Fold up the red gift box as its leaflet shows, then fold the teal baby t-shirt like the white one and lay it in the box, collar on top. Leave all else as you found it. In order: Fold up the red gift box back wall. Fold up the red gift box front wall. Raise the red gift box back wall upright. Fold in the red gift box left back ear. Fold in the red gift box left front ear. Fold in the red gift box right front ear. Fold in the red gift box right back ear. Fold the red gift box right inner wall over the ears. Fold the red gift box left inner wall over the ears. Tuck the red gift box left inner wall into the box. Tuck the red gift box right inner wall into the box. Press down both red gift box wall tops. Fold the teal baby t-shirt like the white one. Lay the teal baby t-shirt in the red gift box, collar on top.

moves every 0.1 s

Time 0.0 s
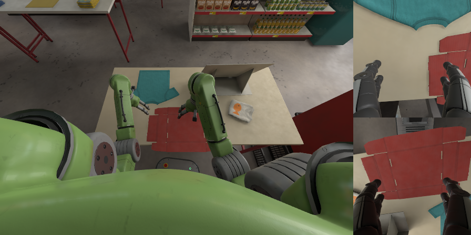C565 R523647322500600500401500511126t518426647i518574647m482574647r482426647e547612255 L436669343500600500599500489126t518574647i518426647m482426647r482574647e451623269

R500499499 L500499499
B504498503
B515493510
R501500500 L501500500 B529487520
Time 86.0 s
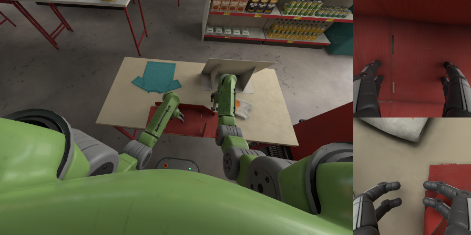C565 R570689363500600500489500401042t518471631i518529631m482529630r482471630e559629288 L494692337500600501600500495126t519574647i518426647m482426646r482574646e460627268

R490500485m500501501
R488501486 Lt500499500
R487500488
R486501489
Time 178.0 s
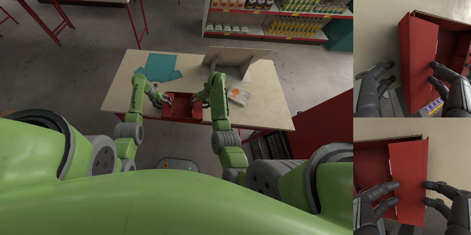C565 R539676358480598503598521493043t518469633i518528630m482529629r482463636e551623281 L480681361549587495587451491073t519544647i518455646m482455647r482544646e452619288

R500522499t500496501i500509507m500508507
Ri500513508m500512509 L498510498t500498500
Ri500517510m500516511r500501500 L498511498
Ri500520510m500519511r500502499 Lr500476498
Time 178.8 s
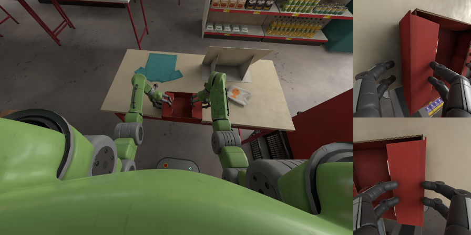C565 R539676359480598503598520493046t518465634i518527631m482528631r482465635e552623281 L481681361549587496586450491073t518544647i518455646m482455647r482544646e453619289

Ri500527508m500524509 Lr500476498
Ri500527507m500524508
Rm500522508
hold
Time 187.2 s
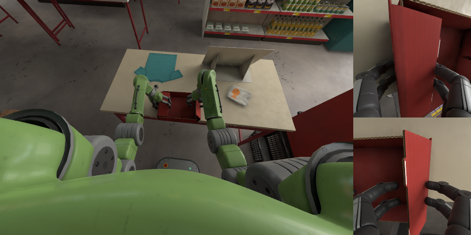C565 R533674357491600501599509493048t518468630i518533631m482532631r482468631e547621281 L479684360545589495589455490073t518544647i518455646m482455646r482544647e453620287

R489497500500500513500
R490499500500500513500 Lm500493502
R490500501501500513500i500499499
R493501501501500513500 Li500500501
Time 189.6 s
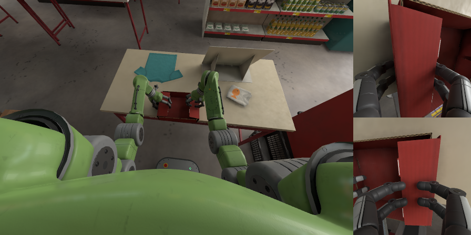C565 R529675357482598501598518493021t518480630i518517629m482518630r482482630e549623280 L479684360545589495589455490074t519545647i518455646m482455646r482544647e453620287

R498501500499500488500t500499502m500504502
Rt500500501m500501501 Lt500498500
hold
Rm500498499 Li500499501
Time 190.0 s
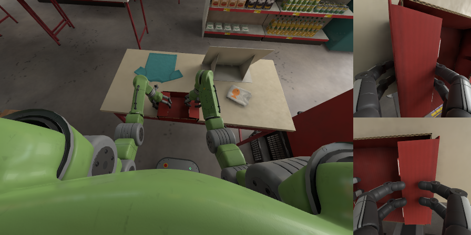C565 R528675357489599501599511493023t518480631i518519630m482520631r482481630e546622281 L479684360545589495589455490074t519545647i518455646m482455646r482544647e453620287

hold
R500501500500500499500t500497499i500503500m500502499r500497500
R501501500499500496500t500491500i500509501m500508500r500491501
R502500500499500494500t500484501i500514502m500514502r500486502
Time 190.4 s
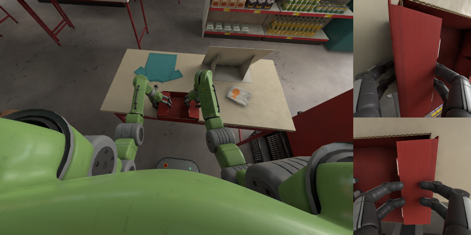C565 R529675358492600500599508493033t518475631i518524631m482524631r482476631e546621282 L479684360545589495589455490074t519545647i518455646m482455646r482544647e453620287

R503499500500500494500t500479507i500517509m500517509r500483508
R503500499500500496500t500478511i500514510m500514510r500480512 Lt499498500
R502500499t500493508r500482510
R503502499t500503503i500504504m500504504r500492505
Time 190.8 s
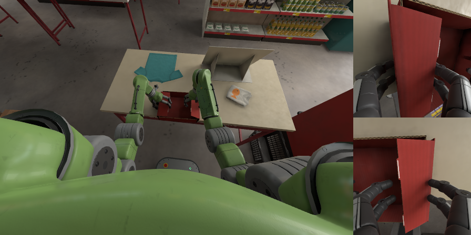C565 R530674358497600501600503493070t518455641i518541640m482541640r482454642e545621282 L479684360545589495589455490074t518545647i518455647m482455646r482544647e453620287

R502505499t500505501i500501503m500501503r500503500
R503505499t500502501r500506499 L502509497
R502504499t500501500i500498502m500498502
R502503499i500496501m500496501r500503499 Lt501499500
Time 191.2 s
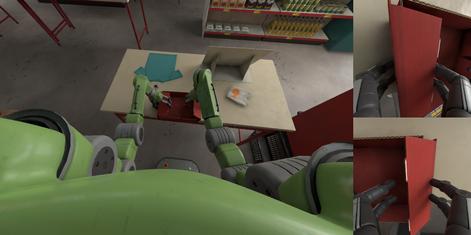C565 R531674358498600501600502493068t518460642i518544642m482544642r482459642e545620282 L479684360545589495589455490074t518545647i518455647m482455646r482544647e453620287

R502501499i500495500
R503499499i500495500m500495501
R504497499i500495500m500495500
R504496500i500496499 Lm500492501
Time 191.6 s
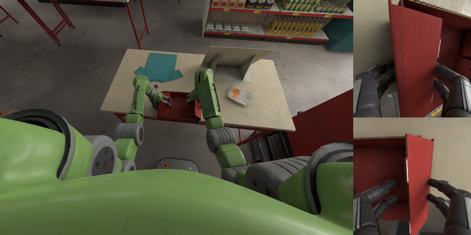C565 R533673357497600500600503493064t518460641i518540642m482540643r482460641e546620282 L479684360545589495589455490074t519545647i518455647m482455647r482544647e453620287

R504497500500500502500m500497499 L502508497
R503499500500500503500i500500499m500499499
Rm500501499
Ri500502500
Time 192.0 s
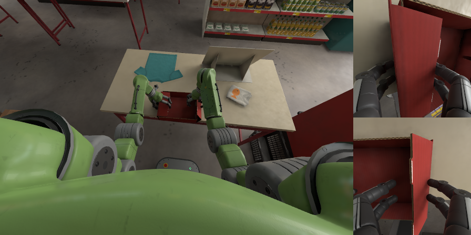C565 R534672357494600500600506493063t518460641i518539641m482539642r482460641e547620281 L479684360545589495589455490074t519545647i518455647m482455647r482544647e453620287

Rm500501499
Rm500501500
hold
Lt499498500
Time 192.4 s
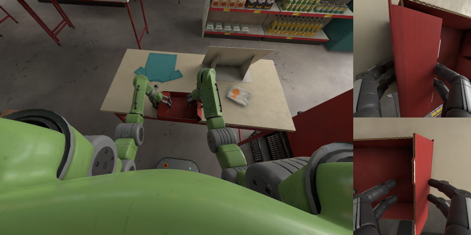C565 R534672357494600500600506493064t518460641i518541641m482541641r482460641e547620281 L479684360545589495589455490074t519545647i518455647m482455647r482544647e453620287

hold
R499500500
hold
Rm500499500 Li500498501
Ri500499500
Lm500491501
R505495499500500504500t500504495r500505493
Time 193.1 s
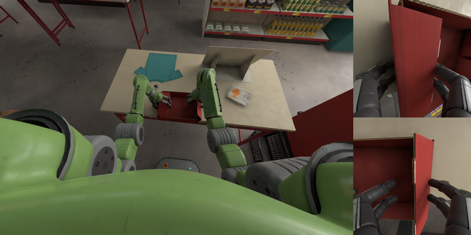C565 R533672357494600500600506493065t518460642i518541641m482541641r482460641e547620282 L479684360545589495589455490074t518545647i518455647m482455647r482544647e453620287

R513485499501500511500t500505493
R522479498502500517500r500504493 Lt501498500
R527479498502500519500r500503495
R530487498501500518500t500501499 Lt501498499
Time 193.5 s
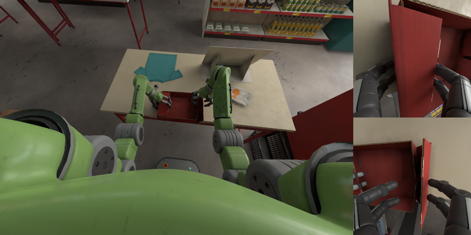C565 R540665356475597502597525493059t518465635i518540642m482540641r482466633e553620280 L479684360545589495589455490074t519545647i518455647m482455647r482544647e453620287

R531495499501500517500t500501499
R528509498500500516500t500502498
R522520498500500513500t500502497 Lt500499500i500498500
R511527499501500509500t500502499i500498500m500499500r500501500
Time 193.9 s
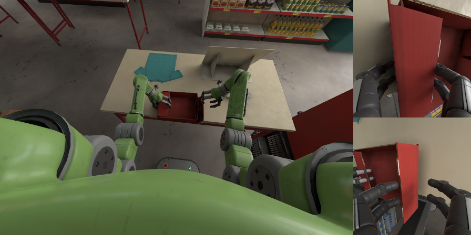C565 R551667356454589503588546494057t518467633i518540642m482540641r482468631e561621280 L479684360545589495589455490073t519544646i518455647m482455647r482544647e453620287

R499528500t500501504i500491499m500491499r500506498
R489524500 Lt499499501m500492500
R482514501t500501502i500492498m500491498r500506498
R478507501t500503499i500494498m500494498r500504499 L502508497t499499501
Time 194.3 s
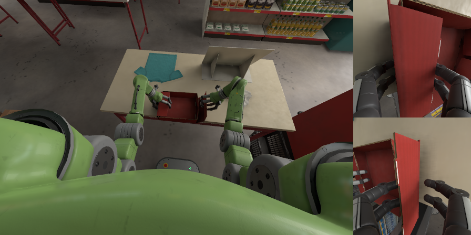C565 R548677356451587503587550494048t518468636i518532640m482532640r482473629e560624279 L479684360545589495589455490074t518545646i518455646m482455646r482544647e453620287

R477504502t500499496i500503494m500503494r500495502
R477503502500500499500t500499496i500505496m500505496r500494502
R477503502499500498500t500499500i500501500m500501500r500505499 Li500499501
R478502501499500497500t500501502 Lt501499500
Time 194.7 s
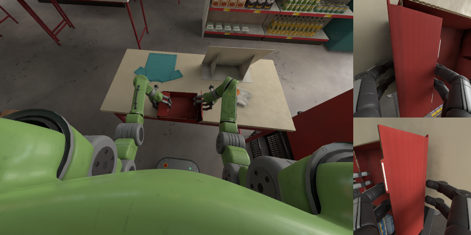C565 R538678357452588503588548494050t518468632i518534636m482534636r482471630e557627279 L479684360545589495589455490075t518545647i518454646m482454646r482544647e453620287

R481501501500500496500t500504499i500494499m500494499r500511497
R484501501500500496500i500493497m500493497r500507498 Li500500501m500493501
R488501501500500495500t500504497i500493497m500493497r500506499 Lt500501500
R492500501500500496500t500496499i500502493m500502493r500486503
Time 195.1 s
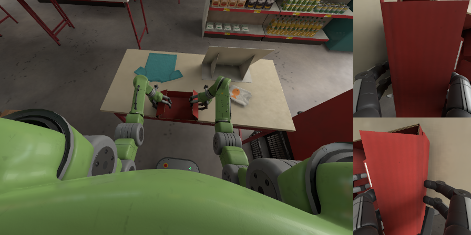C565 R532679357458591503590542494042t518472631i518530635m482529635r482482628e554627279 L479684360545589495589455490074t519544647i518455646m482455646r482545647e453620287

Ri500503493m500503493r500482503
Rt500496500i500503494m500504494r500482503
Ri500502496m500502496r500494500
Rm500501498r500501500
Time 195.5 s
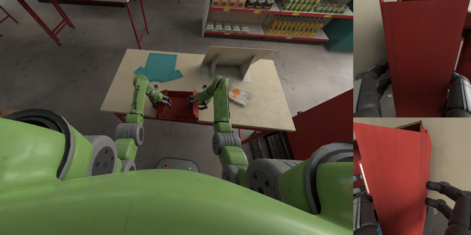C565 R532678357459591503591541494050t518468631i518534628m482533628r482464631e553627279 L479684360545589495589455490074t519545647i518455646m482455646r482545647e453620287

Ri500500499 Lr500500499
Ri500499501m500499501r500503500
R499500500i500498502m500499502
Rm500498502 Lr500501500
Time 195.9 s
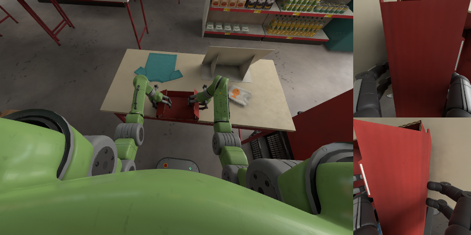C565 R532678357459591503591541494051t518468631i518535628m482534628r482468631e553627279 L479684360545589495589455490074t519545647i518455646m482455646r482545646e453620287

Ri500497502m500498502
Rm500497502 Lm500493501
R505500499500500502500t500504500m500498501r500505500
R514501499500500505500
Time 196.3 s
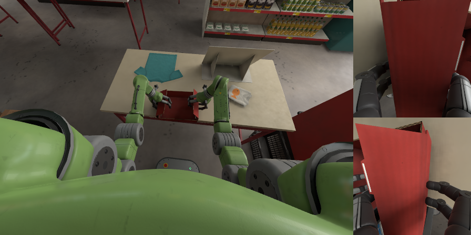C565 R532678357458591503591542494049t518469631i518533631m482533631r482469631e554627279 L479684360545589495589455490074t519545647i518455647m482455646r482546646e453620287

R523500498500500507500r500505500
R528497499501499506500t500502500r500501500
R527488499501499504500t500505498i500493498m500493498r500505498e512502503 Lr500499501e499502500
R522478499500500502500t500510496i500485495m500485495r500513494
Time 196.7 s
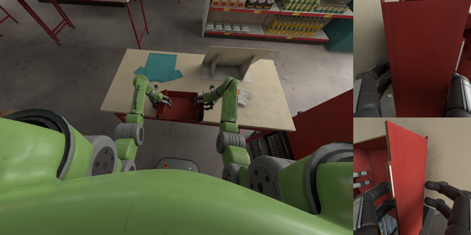C565 R542676357451587503587549495042t518473630i518531630m482531630r482473631e558627279 L479684360545589495589455490074t519545647i518455647m482455647r482546646e453619287

R518468499t500514494i500478491m500478491r500521490
R517463499t500497502i500501502m500501502r500498502
R521469499t500493504i500506505m500506505
R530482498t500492504 Lr500499500
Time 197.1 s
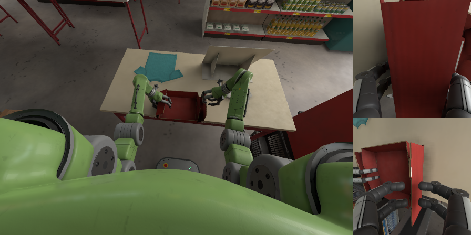C565 R550663356451587504587549495029t518477630i518522629m482522629r482481629e562623281 L479683360545589495589455490074t519545647i518455647m482455647r482545647e453619287

R529493498
R516498499i500501500m500501500
Rr500499500
hold
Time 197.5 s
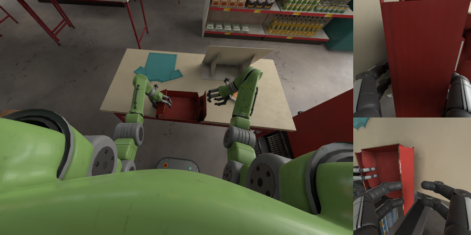C565 R557661356450587503587550494034t518475631i518525631m482525631r482476631e564620282 L479683360545589495589455490074t519545647i518455647m482455647r482545647e453619287

hold
R500500500
R501502500
R505514498
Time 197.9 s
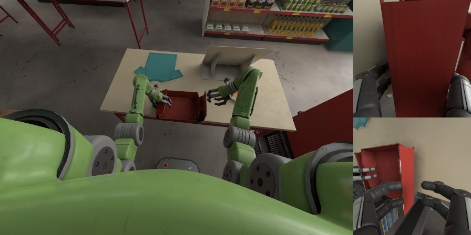C565 R557661356451587503587549494034t518475631i518525631m482525631r482475631e565620282 L479683360545589495589455490074t519545647i518455647m482455647r482545647e453619287

R508527496500501500500 Li500499500r500499499
R503534497
R493531499
R481521501
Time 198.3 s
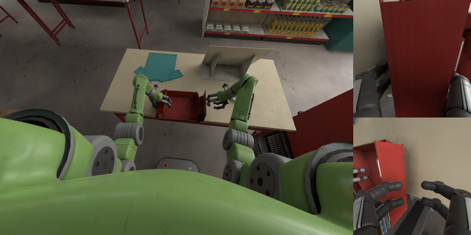C565 R558673355450587503587550494034t518475631i518525631m482525631r482475631e564625280 L479683360545589495589455490074t519545647i518455647m482455647r482544646e453618287

R474510502
R470503502
R469502502 Lr500501501
R473502502
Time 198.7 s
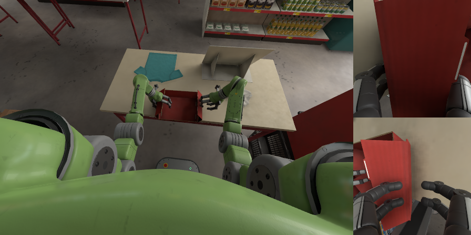C565 R547675356451587503587549494034t518475631i518525631m482525631r482475631e560627279 L479683360545589495589455490074t519545647i518455646m482455647r482544646e453618287

R478502502
R483502501
R485503500
R486503500500500499500
